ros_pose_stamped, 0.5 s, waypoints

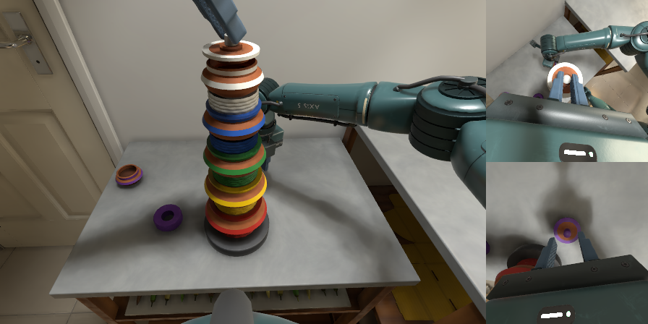R 563 -55 61, 3 2 -100, 50 -87 0, 42. L 428 3 423, 34 -47 -81, -81 -58 0, 15. Base. Camera 113 -3 492, 74 -3 -67, -4 -100 0
right_pose: {position: {x: 0.5629, y: -0.0549, z: 0.0613}, orientation: {x: -0.966, y: -0.257, z: -0.018, w: 0.004}}
right_gripper: {position: 0.0415}
left_pose: {position: {x: 0.4283, y: 0.0026, z: 0.4226}, orientation: {x: 0.846, y: -0.436, z: 0.274, w: 0.139}}
left_gripper: {position: 0.0146}
base: {forward: 0.0000, left: 0.0000, turn_left: 0.000}

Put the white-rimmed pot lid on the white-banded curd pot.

left_pose: {position: {x: 0.4282, y: 0.0021, z: 0.4097}, orientation: {x: 0.846, y: -0.436, z: 0.273, w: 0.140}}
left_gripper: {position: 0.0319}
